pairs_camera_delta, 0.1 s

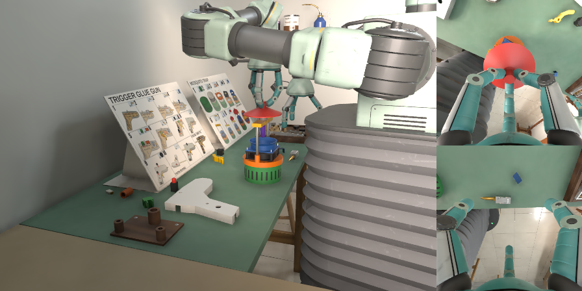R 283 -86 1231, 3 96 27, 80 -18 58, 131, tips 0 -73 146, 63 37 147, -64 36 147. L 129 -124 1006, 0 96 27, -58 -22 78, 16, tips 0 17 146, 14 -8 147, -13 -7 146. Base. Camera 385, -3 -96 -27

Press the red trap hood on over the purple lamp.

R: position x=+0 y=+0 z=+0 grip=+1 thumb thumb_x=+0 thumb_y=+0 thumb_z=+0 index index_x=+0 index_y=+1 index_z=+0 middle middle_x=+0 middle_y=+0 middle_z=+0 | L: position x=+0 y=+4 z=+1 grip=-15 thumb thumb_x=+0 thumb_y=-16 thumb_z=-7 index index_x=-18 index_y=+14 index_z=-12 middle middle_x=+16 middle_y=+9 middle_z=-9 | base forward=+0 left=+0 turn_left=+0.0
